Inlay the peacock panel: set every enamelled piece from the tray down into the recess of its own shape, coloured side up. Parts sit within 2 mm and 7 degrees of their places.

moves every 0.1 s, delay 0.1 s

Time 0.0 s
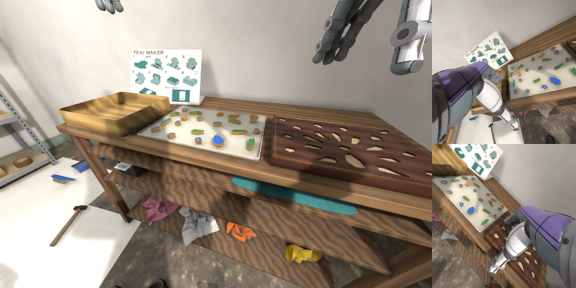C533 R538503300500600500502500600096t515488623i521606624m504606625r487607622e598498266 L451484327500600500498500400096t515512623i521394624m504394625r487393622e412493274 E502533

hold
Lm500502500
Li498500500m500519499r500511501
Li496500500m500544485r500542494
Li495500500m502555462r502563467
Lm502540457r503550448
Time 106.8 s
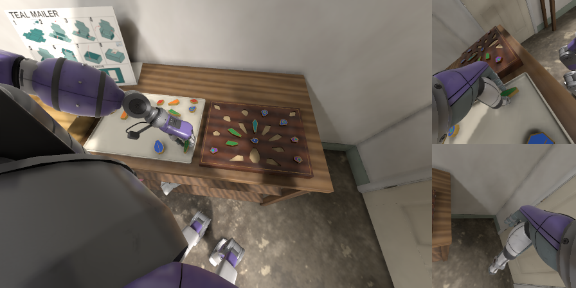C561 R619546244500600501572499569096t515488623i521606624m504606625r487607622e599524156 L468626316500600500400500506003t515463624i515433625m507456573r490460565e391530301 E537562

Li502517495m500500497r500500497
Lm500500497
Lm500500497r500500497
hold
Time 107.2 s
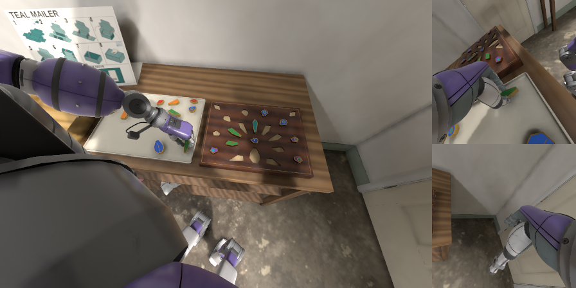C561 R619546244500600501572499569096t515488623i521606624m504606625r487607622e599524156 L468626316500600500400500506002t515462624i515434625m507456568r490460561e391530301 E537562

Lm500500497r500499497
L500495500
L500487500m500500497r500499498
L505479501500501500500
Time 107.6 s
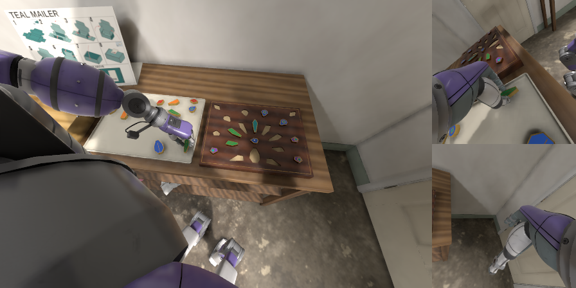C561 R619546244500600500572499569096t515488623i521606624m504606625r487607622e599524156 L468625316500600500400500506002t516462624i515434625m507456566r490459558e391530300 E537562

L513475502500503500500
L525478505500505500500t501483494m500499499r500499499
L538483508500507500500
L549488511500509500500
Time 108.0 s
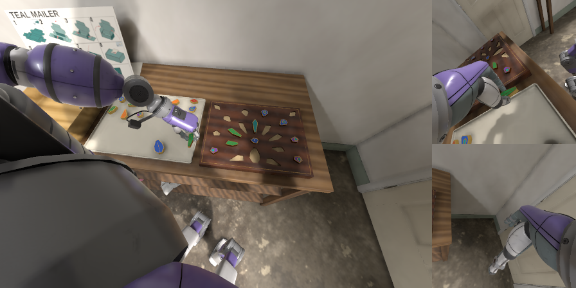C561 R619546244500600501572499569096t515488623i521606624m504606625r487607622e599524156 L476615318500600500401500512003t515462624i515434625m507455563r490458556e391529300 E537562

L556493512500511500500
L561496512500512500500
L561498512500512499500
L561499513500512499500
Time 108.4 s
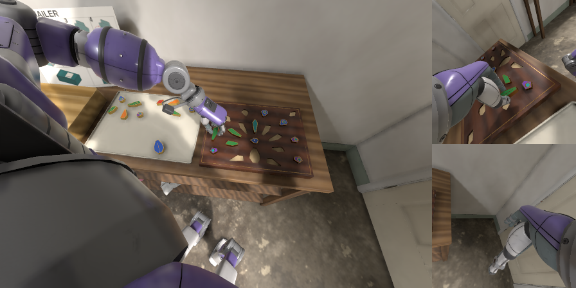C561 R619546244500600500572499569096t515488623i521606624m504606625r487607622e599524156 L500612323499600500404499528003t515462624i515434625m507455563r490458556e408532319 E537562

L560500512500512500500e562505530
L559500512500512500500e561506523
L561499513501512499500e563508517
L556502511501511499500e559511510
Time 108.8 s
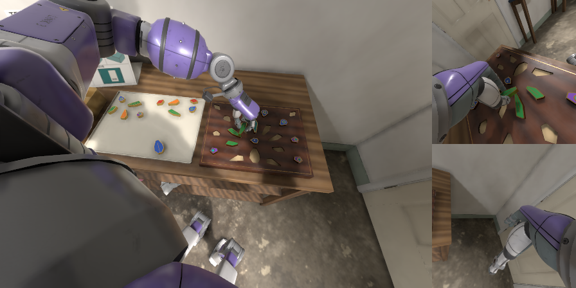C561 R619546244500600500572499569096t515488623i521606624m504606625r487607622e599524156 L525612329499600499411500545003t515462624i515434625m507455563r490458556e435535333 E537562

L550504510501509499500e555511505
L539508508500507500500
L528510506500506500500
L518508504
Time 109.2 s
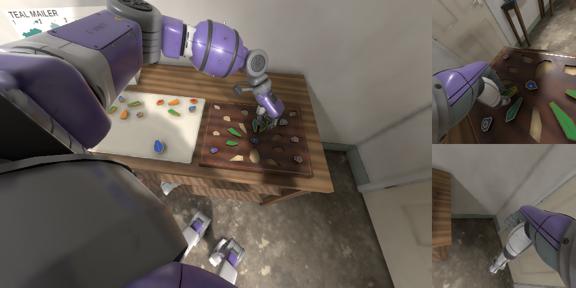C561 R619545244500600500572499569096t515488623i521606624m504606625r487607622e599524156 L545614333500600499417500556003t515462624i515434625m507455563r490458556e457539336 E537562

L509506502501502499500
L503503501
L500503500500500500500
hold
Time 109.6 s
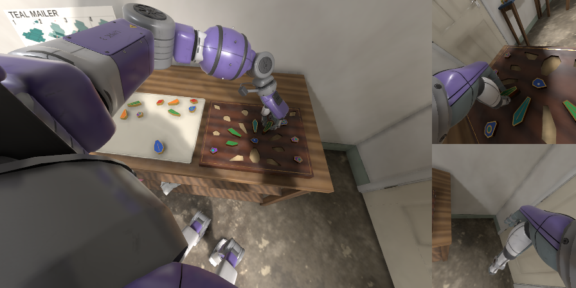C561 R619545244500600501572499569096t515488623i521606624m504606625r487607622e599524156 L548617334500600500419500558003t515462624i515434625m507455563r490458556e463543335 E537562

hold
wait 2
L500502500
L500503500
L500504500
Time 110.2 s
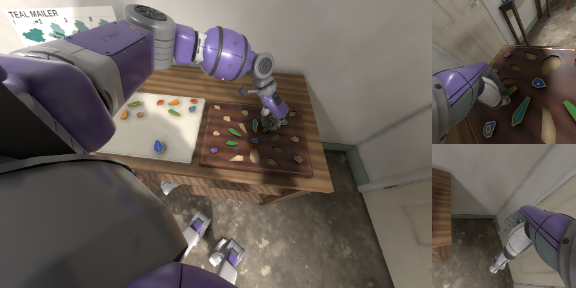C561 R619545244500600501572499569096t515488623i521606624m504606625r487607622e599524156 L548617334500600500419500558003t515462624i515434625m507455563r490458556e464543335 E537562

L500503501
L500503500
hold
hold
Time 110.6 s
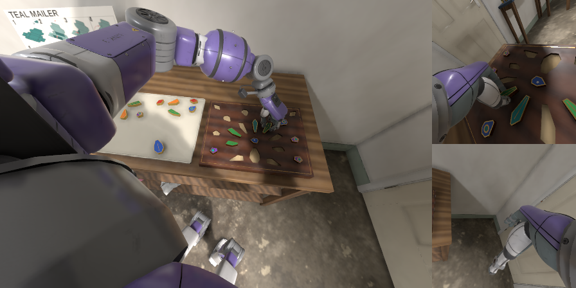C561 R619545244500600500572499569096t515488623i521606624m504606625r487607622e599524156 L548619334500600500418500558003t515462624i515434625m507455563r490458556e464544335 E537562

L500500500
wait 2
L500500500t501492497i502509498
L500501500t499500500i500501500
L500500500t500501500i500499500
L500498500t500501500i500498500
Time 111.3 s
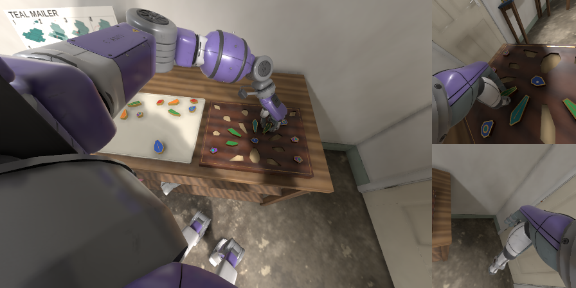C561 R619545244500600501572499569096t515488623i521606624m504606625r487607622e599524156 L548619334500600500418500558004t515463624i515433626m507455563r490458556e464544335 E537562

L500493500t500501500i500498500
L498488500500499500500t500503500i500498500
L491487498500497500500t500513500i500492500m500501504r500501504
L481490497500495500500t500518500i500487500m500502507r500501505
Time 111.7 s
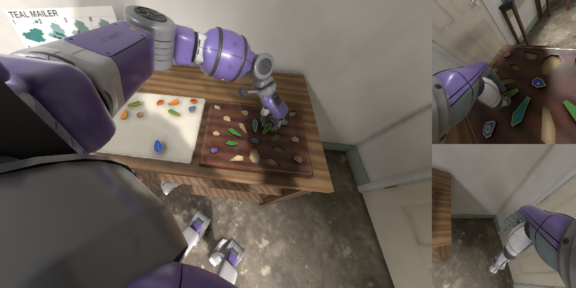C561 R619545244500600501572499569096t515488623i521606624m504606625r487607622e599524156 L548617334500600500418500558007t515465624i515431626m507455563r490458556e463543335 E537562

L468493495500492500500t500521500i500484500m500502507r500501506e463485502
L457494493500488500500i500490500m499500506r500501506
L447497491500485500500i500497500m499499504r500501505
L441499489500484500500i500502500m500499503
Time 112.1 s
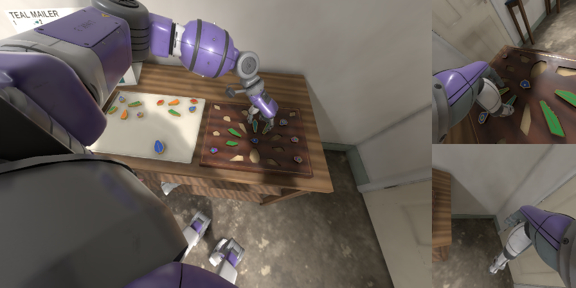C561 R619546244500600501572499569096t515488623i521606624m504606625r487607622e599524156 L538614332500600500413500550033t515485625i515416626m507457570r490459562e448537336 E537562

L440499489499484500500i500503500
L440500489499484500500
L440500489499484501500
L439500488499484501500
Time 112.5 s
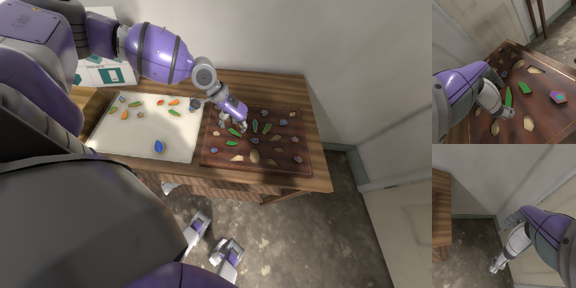C561 R619546244500600501572499569096t515488623i521606624m504606625r487607622e599524156 L510613327501600501403501525038t515490625i515417626m506456574r490460566e421533328 E537562

L441500489500484500500
L441501490500483500500
L440501490500483501500e453491443
L440500490500484501500e459493437
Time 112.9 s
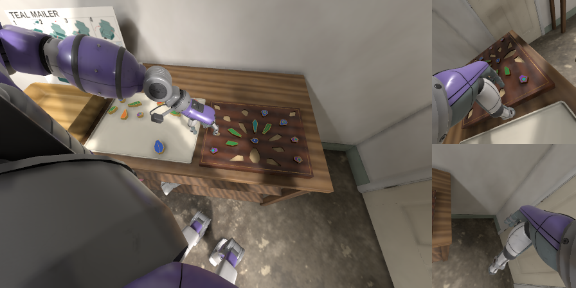C561 R619546244500600501572499569096t515488623i521606624m504606625r487607622e599524156 L485613322501600500400501500038t515490625i515417626m506456574r490460566e397530308 E537562

L440500489499484500500e466491433
L441501490499484500500
L447507491500486501500
L455512493500488501500
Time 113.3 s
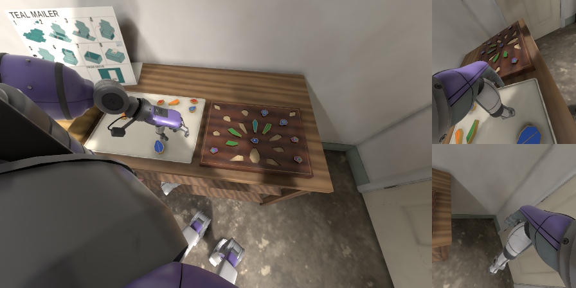C561 R619546244500600501572499569096t515488623i521606624m504606625r487607622e599524156 L459613317501600500403501476038t515490625i515417626m506456574r490460566e382526280 E537562

L465516494500490500500e496498474
L476517496500493500500e498504485
L487512498
L494507500500499501500
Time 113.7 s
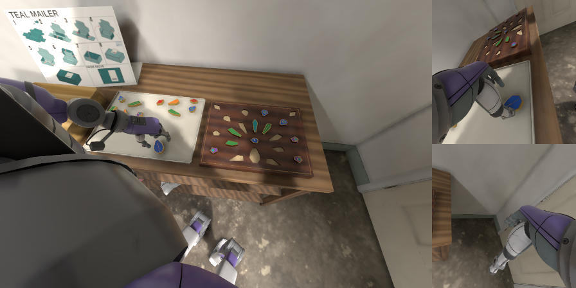C561 R619545244500600501572499569096t515488623i521606624m504606625r487607622e599524156 L444619314501600500408501462038t515490625i515417626m506456574r490460566e380523268 E537562

L498503500
hold
hold
hold
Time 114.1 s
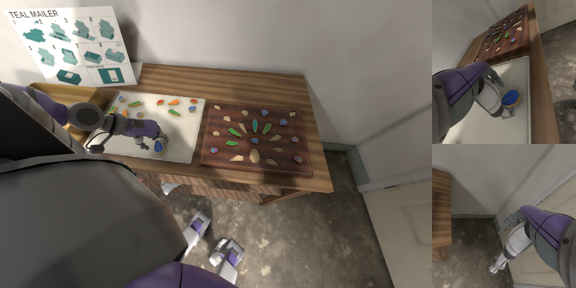C561 R619545244500600501572499569096t515488623i521606624m504606625r487607622e599524156 L442621314500600500408500461038t515490625i515417626m506456574r490460566e380524268 E537562

Lt500498500i500502500
L500503500t500496500i500504500
L500505500t500496500i500504500
L500506500t500496500i500505500
L500506500t500496500i500505500
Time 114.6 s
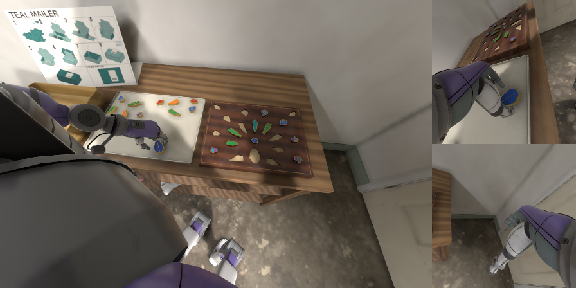C561 R619545244500600501572499569096t515488623i521606624m504606625r487607622e599524156 L442622314500600500408500461033t515486625i515421626m506456574r490460566e380524269 E537562

L500505500t500496500i500506500
L500505500t500496500i500506500
L500505500t500496500i500507500
L500504500t500496500i500507500
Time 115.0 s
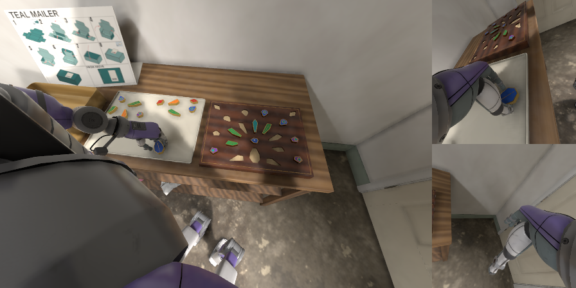C561 R619545244500600501572499569096t515488623i521606624m504606625r487607622e599524156 L442625314500600500408500461024t515481625i515428626m507456574r490460566e380525270 E537562

L500502500t500496500i500502500
Lt500495500
Lt500495499i501508498
Lt501489497i502515496m500500498r500500498
Lt501484496i503521494m500500497r500500497
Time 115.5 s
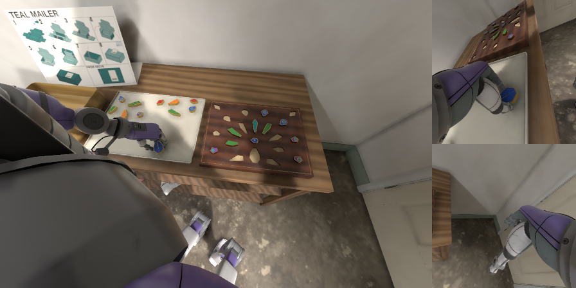C561 R619545244500600501572499569096t515488623i521606624m504606625r487607622e599524156 L442625314500600500408500461019t515478625i515430626m507456574r490460566e380525271 E537562

Lt501482495m500500497r500500497
Lt501482496m500500497r500500497
Lm500500497r500500497
Lm500500497r500500497
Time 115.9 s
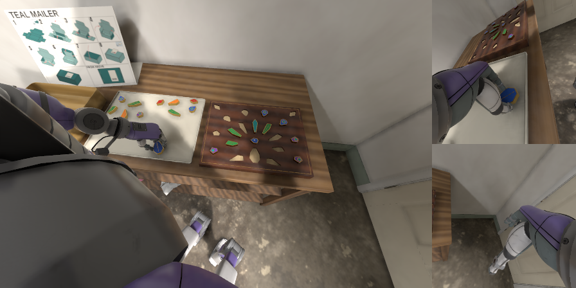C561 R619545244500600501572499569096t515488623i521606624m504606625r487607622e599524156 L442625314500600500408500461018t515478624i515433625m507456570r490460562e380525271 E537562

L500493500m500500497r500500497
L501484500
L507478501m500500497r500499498
L516476503499502500500e500493500
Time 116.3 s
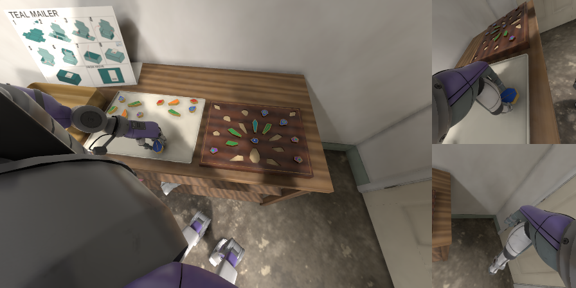C561 R619545244500600500572499569096t515488623i521606624m504606625r487607622e599524156 L442622314500600500408500461019t515478624i515433625m507456567r490460558e380524269 E537562

L529478505499505500500t502482496m500500497r500499498e502502511
L542483506500507500500
L553490506500508500500
L558494505500508499500m500499499r500498499
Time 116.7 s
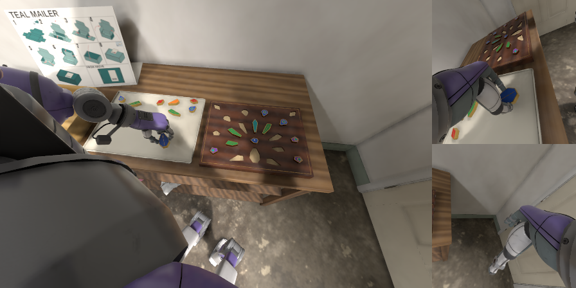C561 R619545244500600500572499569096t515488623i521606624m504606625r487607622e599524156 L454613316500600500406500467019t515478624i515433625m507456563r490458556e381524274 E537562

L561497503500509499500
L562498499500509500500
L562499496500509500500
L562499494500509499500
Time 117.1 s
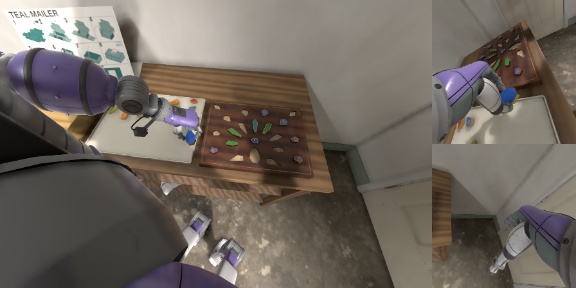C561 R619545244500600500572499569096t515488623i521606624m504606625r487607622e599524156 L479612317500600500402500479019t516478624i515433625m507455562r490457555e391530299 E537562

L561499491500509499500
L559499488500509500500
L560499486500509500500
L559500483500509499500
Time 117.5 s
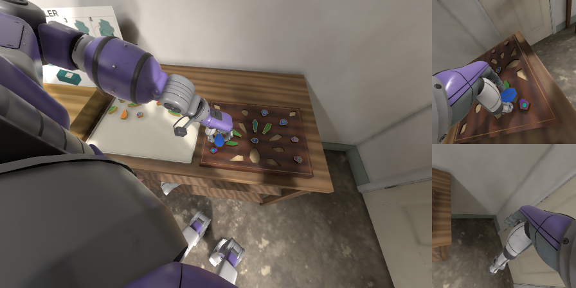C561 R619545244500600500572499569096t515488623i521606624m504606625r487607622e599524156 L505612314499600500400499493019t516478624i515433625m507455562r490457555e414532323 E537562

L553502482500508499500e559506523
L545505483500507499500
L534508487500505499500
L523509490500504500500
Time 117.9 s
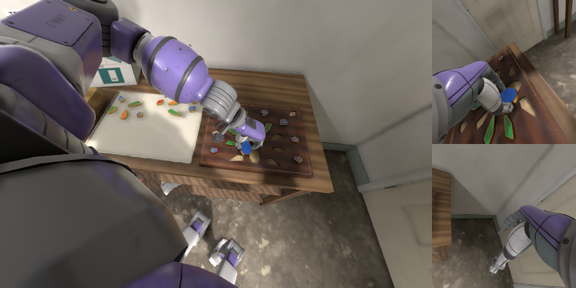C561 R619545244500600500572499569096t515488623i521606624m504606625r487607622e599524156 L528613307500600500400500505019t516478624i515433625m507455562r490457555e439535334 E537562

L513507494
L506504497
L502502499
L500502500
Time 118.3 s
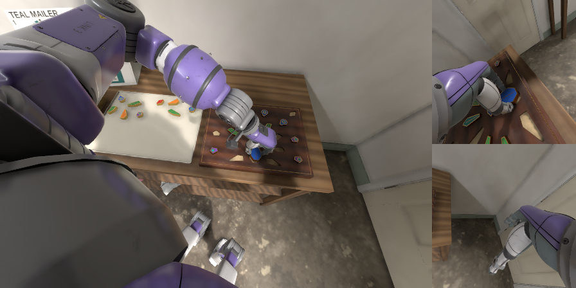C561 R619545244500600500572499569096t515488623i521606624m504606625r487607622e599524156 L535617304499600500400499509019t516478624i515433625m507455562r490457555e448538336 E537562

hold
hold
hold
hold
L500500501500501500500
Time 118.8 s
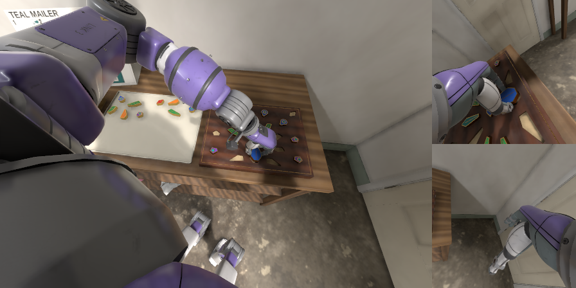C561 R619545244500600501572499569096t515488623i521606624m504606625r487607622e599524156 L535617304500600500400500508019t516478624i515433625m507455562r490457555e448539335 E537562

L501502501
L501503500
L500503500
L500503500
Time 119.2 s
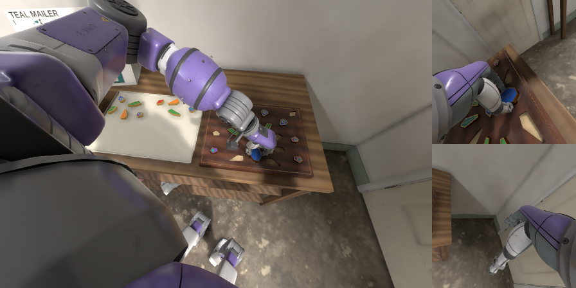C561 R619545244500600500572499569096t515488623i521606624m504606625r487607622e599524156 L535618305500600500400500509019t516478624i515433625m507455562r490457555e448539335 E537562

hold
L500501500
hold
hold
Lt502481495i502517495
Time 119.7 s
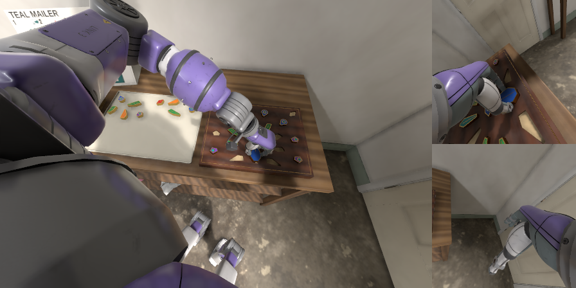C561 R619545244500600501572499569096t515488623i521606624m504606625r487607622e599524156 L535619305500600500400500509019t516478624i515433625m507455562r490457555e448540335 E537562

L500500500t502484496i502515496
Lt501493499i501506499
L500501500t499501500i501500500
L500500500t499502500i500499500
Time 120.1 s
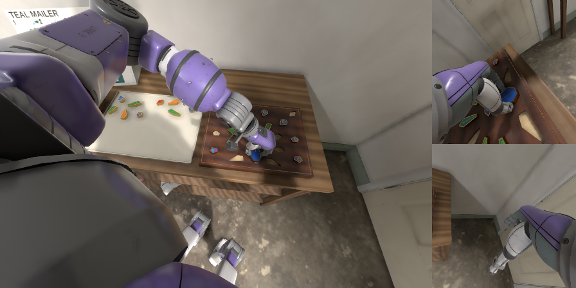C561 R619545244500600501572499569096t515488623i521606624m504606625r487607622e599524156 L535619305500600500400500509019t516478624i515432626m507455562r490457555e449540335 E537562

L500499500t500502500i500499500
L500494500t500502500i500498500
L499488500t500503500i500496500
L494487504500498500500t500502500i500495500m500501503r500501503
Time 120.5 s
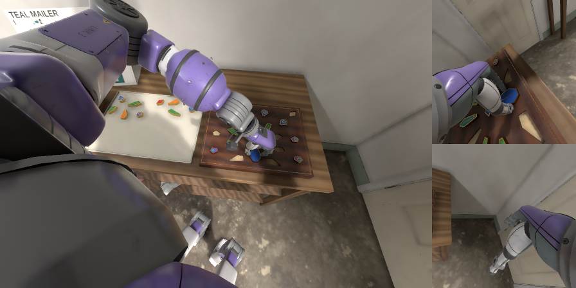C561 R619545244500600501572499569096t515488623i521606624m504606625r487607622e599524156 L535619305500600500400500509023t516481624i515431626m507455562r490457555e448540335 E537562

L487490508500495500500t499500500m500501506r500503506
L477492515500491500500t500499500i500498500m500500507r500503506e471493496
L468494521500487500500m500500506r500502506e460493492
L459496526500484500500t500499500m499500505r500500505e450495486
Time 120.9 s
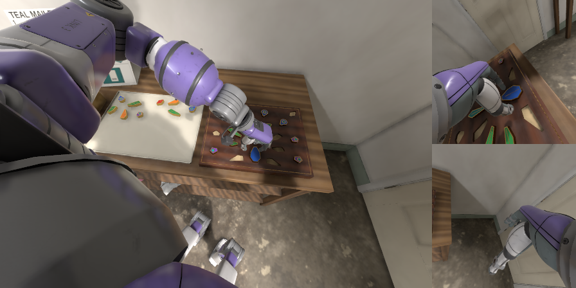C561 R619545244500600501572499569096t515488623i521606624m504606625r487607622e599524156 L531614307500600500400500504026t515482624i515426626m507456567r490459560e441536335 E537562

L454499528500482500500m499501504e447495481
L452500530500481500500r500500502
L452500531500481500500
L452500531500481500500
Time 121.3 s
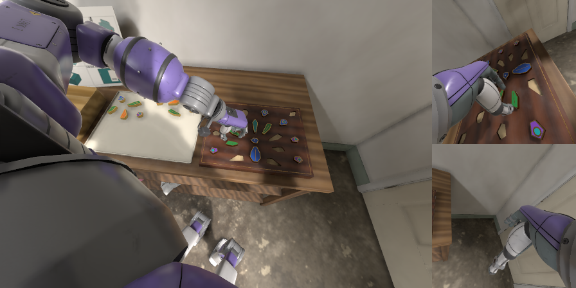C561 R619545244500600501572499569096t515488623i521606624m504606625r487607622e599524156 L511613320501600500403501477025t515481624i516426626m506457573r490460566e419534327 E537562

L452500531500481501500
L453500530500481501500
L453500531500480500500
L453500530500481500500
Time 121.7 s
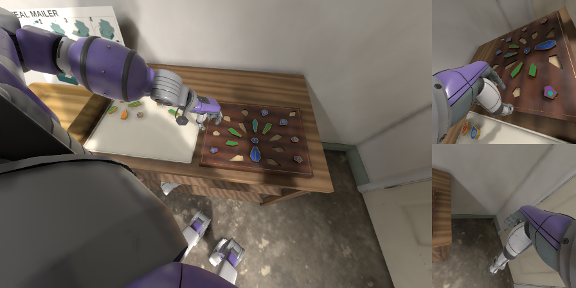C561 R619545244500600501572499569096t515488623i521606624m504606625r487607622e599524156 L490613333500600500413500450025t515481624i516426626m506457574r490460566e402532313 E537562

L452501530500481500500
L453500530500481501500
L454501530500481501500e485497479
L457505529500483500500e489500484
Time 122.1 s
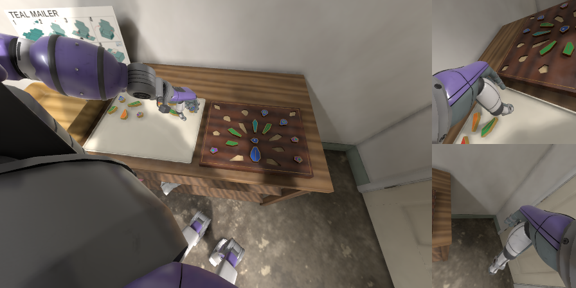C561 R619545244500600501572499569096t515488623i521606624m504606625r487607622e599524156 L472613344501600500428500430025t515481624i516426626m506457574r490460566e392528302 E537562

L463510525500485500500e493502491
L471514519501488500500
L479518513501492501500
L489514507500496501500
